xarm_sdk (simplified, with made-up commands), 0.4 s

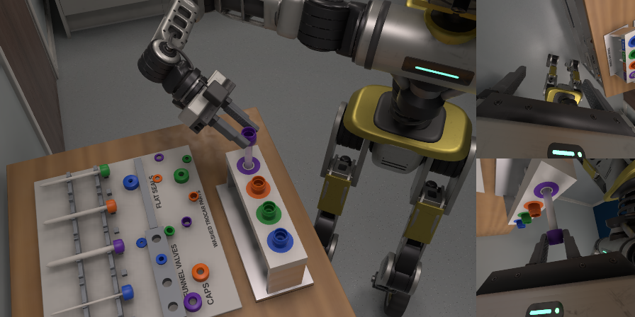R 285 -290 217, 7 85 -53, -100 9 0, 29. L 307 150 382, 0 0 -100, 0 -100 0, 110. Base. Camera 848 -81 910, -57 -23 -79, -37 93 0
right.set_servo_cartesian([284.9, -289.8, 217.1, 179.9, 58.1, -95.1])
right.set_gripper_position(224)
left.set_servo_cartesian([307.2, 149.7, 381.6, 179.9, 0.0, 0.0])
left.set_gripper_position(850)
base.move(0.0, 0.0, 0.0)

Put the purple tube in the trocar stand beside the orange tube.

right.set_servo_cartesian([284.7, -290.0, 159.5, 179.5, 58.0, -95.4])
right.set_gripper_position(0)
left.set_servo_cartesian([307.1, 149.4, 381.7, 180.0, 0.0, 0.0])
base.move(-0.2, 0.0, 0.0)
